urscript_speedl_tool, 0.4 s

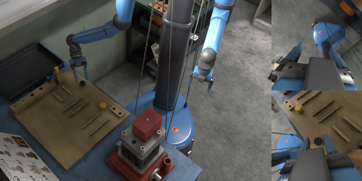R -286 1210 1055, 21 70 -68, -95 0 -30, 50. L 365 1148 961, 0 100 0, -93 0 36, 94. Base. Camera 2040, 2 78 63, 100 -2 0

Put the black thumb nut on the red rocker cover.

speedl(in_tool([-0.006, -0.001, 0.005, 0.00, 0.00, 0.00]), a=5) # right
rq_move(119) # right
speedl(in_tool([0.000, 0.000, 0.000, 0.00, 0.00, 0.00]), a=5) # left
rq_move(0) # left
set_base([0.000, 0.000, 0.000])
